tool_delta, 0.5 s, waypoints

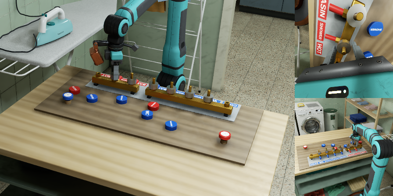R -89 920 1870, 0 100 1, 19 1 -98, 49. Base. Camera 1004, 3 48 88, 100 -6 0

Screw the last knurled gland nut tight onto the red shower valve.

R500500500499500362500 B500500500
